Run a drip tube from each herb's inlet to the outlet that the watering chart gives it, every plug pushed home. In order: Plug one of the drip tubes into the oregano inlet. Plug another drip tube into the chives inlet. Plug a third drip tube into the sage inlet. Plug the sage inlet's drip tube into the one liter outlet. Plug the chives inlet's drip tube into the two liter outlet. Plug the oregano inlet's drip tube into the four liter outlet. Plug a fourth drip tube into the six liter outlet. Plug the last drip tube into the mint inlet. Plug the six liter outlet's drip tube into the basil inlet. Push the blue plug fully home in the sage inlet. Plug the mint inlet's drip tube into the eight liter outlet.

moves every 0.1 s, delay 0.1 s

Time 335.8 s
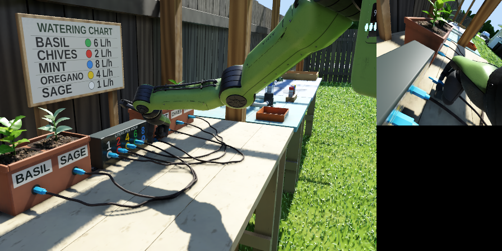C516 R474588498489598514542492591002t518535606i518559607m506545562r490544555e536529439

R499499500500500500500
hold
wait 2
R496500502501497502500
R492500504502495504500
R492500504502496504500
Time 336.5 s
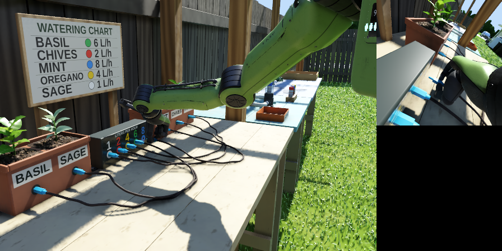C516 R473587498488598514541492591002t518535606i518559607m506545562r490544555e536529439

R493500503500498503500
R494500502
R495500501498500501500
R495499501
R496499502t502511494i502489494m500500501r500499500
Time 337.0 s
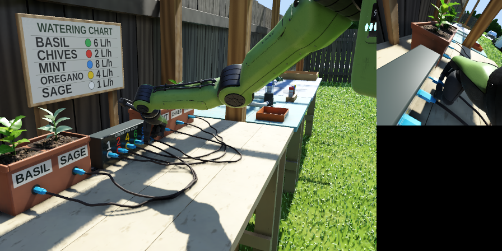C516 R470588500483598514537494593002t518535606i518559607m506545562r490544555e535529438

R496499502t503514492i503487492
R496500501499500500500t503516490i503485490
R496499501t504519488i504483489
R496499501t503521486i504481487
Rt504522486i504480486
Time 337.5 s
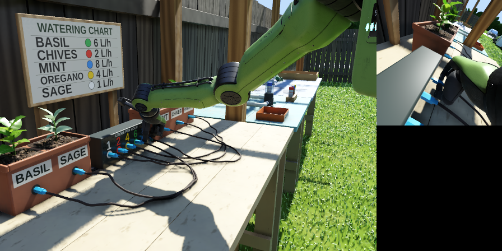C516 R469587501482598512538495593001t518535605i519559607m506545563r490543556e533528438

Rt504522485
hold
hold
R497500500t502512494i502489494
R498500500t500499500i500499500
Rt500498500i500501500
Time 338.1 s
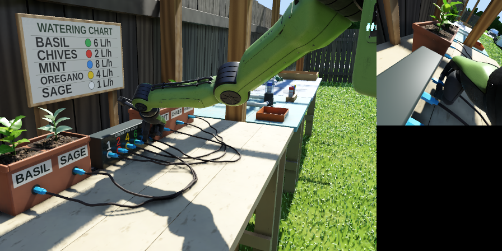C516 R468588501482598512537496593001t517536606i518559607m506545563r490543556e532528438

Rt500497501i500503500
Rt500497501i500503500
R501501499
R504502498501502500500t501497500
R508503496501504500500t501503501i500497501m500499512r500497511
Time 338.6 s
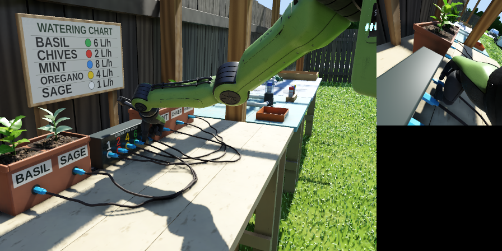C516 R468587501482598512537496593005t517534606i518562607m506545563r490543556e532527438

R510504495502504500500i500496501
R510503495502504500500t500498500i500496500
R508502497t500499499i500499499m500500502r500500502
Rt501503498i501496498m500500498r500501498
R498499500t501507497i501495497m500500497r500500497
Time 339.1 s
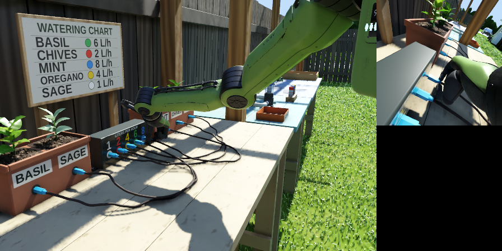C516 R472589499482597516543493590003t518534606i518559607m506544574r490540566e536530438

R497499501499500501500t500502501i500498501m500500501r500500501
R497499501t500499501i500500501m500500502r500500502
Rt500501499i500497499m500500501r500501500
Rt501505497i501494497m500500497r500500497
R500500500500500500500r500500497
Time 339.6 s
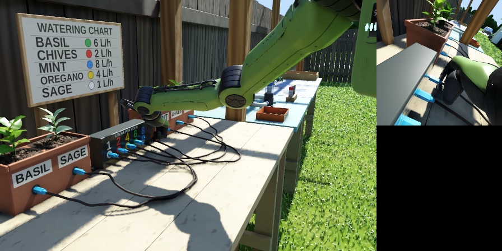C516 R471589500482597515543494590000t517536606i519557607m506544574r490541565e535529438

Rt501506497i501495497m500500497r500500497
R499499500i501494497m500500497r500500497
R498498501t500505498i501495498m500500497
R496497501499500500500t501506498m500500497r500500497
R494497501i501494497m500500497
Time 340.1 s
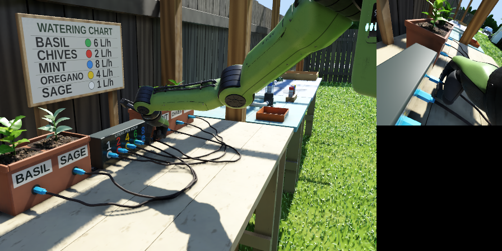C516 R471589500482597515543494590000t517537605i519556607m507544568r490541560e535529438

R492497501499500501500m500500497r500501497
R490497501498500501500m500500497
R489497502498499501500
R488497502m500501498r500501499
hold
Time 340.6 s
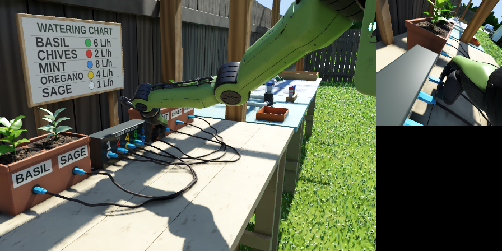C516 R470588500482598512544497590000t516537605i518557608m507544564r490542557e532528437

R489497502500499501500
R491498501
R492497501500499501500
hold
R492497501
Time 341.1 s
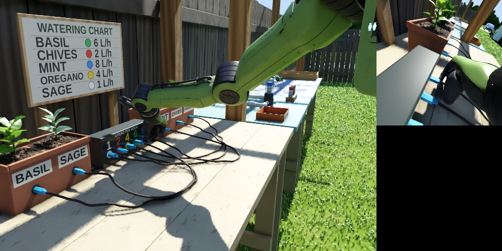C516 R469588500481597512544498590000t516538605i518557608m507545563r490542556e531527437

R493497501t502504498i501494497
R495498500t500501499i500498499
R497499500501500500500t500499500i500501500
R497500501t500498500i500502500
Rt500496501i500502499
R499499500t501495501i500502499
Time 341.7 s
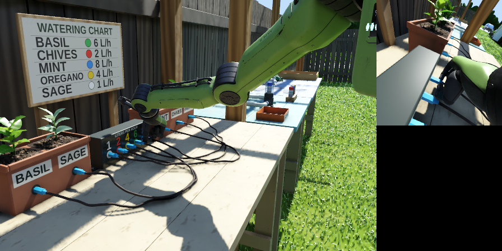C516 R468588500480597513544497590001t515536605i518561609m507545563r490542556e532528437

R502497500t502493501i500504499m500499505r500499504
R505490498502499496500t503492501m500498507r500498506
R509482495504497493500t503493501m500499507r500498506
R515474493506494489500t502497501m500500506r500499505
R519470492507491487500t499496500i499505500r500500504
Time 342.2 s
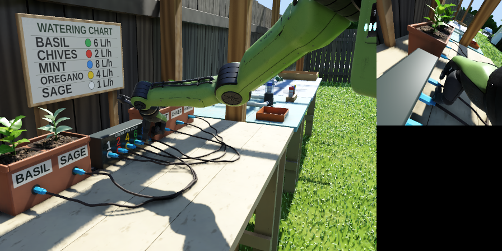C516 R470585500483598514543494590010t517528606i518565608m507543569r490541561e535528439

R520469492508489487500t497490502i498512500m500501503
R519472491508488486500t497490501
R518475491507488486500t499494500
R517478492507488486500
R517480492507488486500
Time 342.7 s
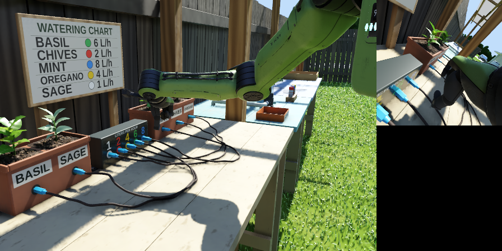C516 R481569496504596527520472594028t516517607i516577608m507544574r490540566e548526447

R517481492507488486500
R516483492507488486500
R515484492507488486500
R515485492507488486500
R515485492507489486500
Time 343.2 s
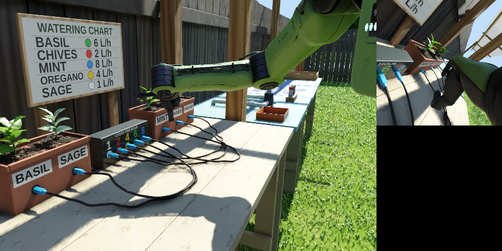C516 R490559492519589542489459591029t516517607i516577608m507544574r490540566e558519454

R516486491507489485500
R516487491507489485500
R516487491508490485500
R517488491508491485500
R518490490508492485500
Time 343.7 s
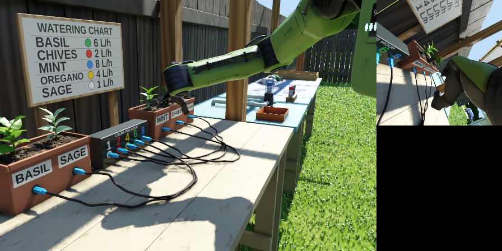C516 R499551489530575559460454579029t516517607i516577608m507544574r490540566e564507460

R519491490508493487500
R516493491507494490500
R512496494506495492500
R507498497503497495500
hold
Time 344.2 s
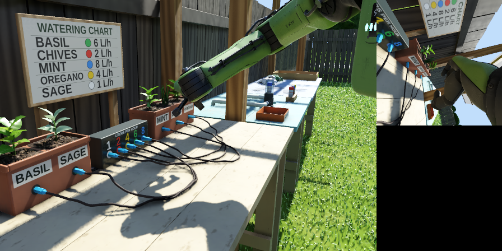C516 R508547484536558573440454566029t516517607i516577608m507544574r490540566e564495464

R500500499500500500500
hold
hold
hold
hold
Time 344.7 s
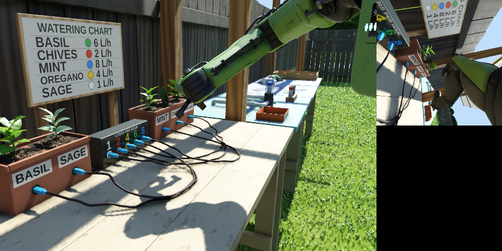C516 R509546484536557574439455565029t516517607i516577608m507544574r490540566e563494464

hold
hold
hold
hold
hold
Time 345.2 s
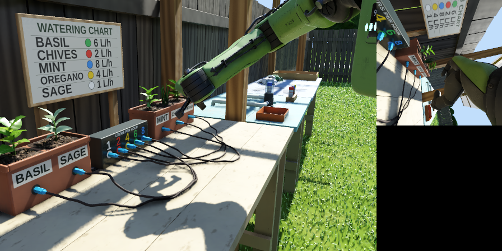C516 R508547484536557574439455565029t516517607i516577608m507544574r490540566e563494464

done
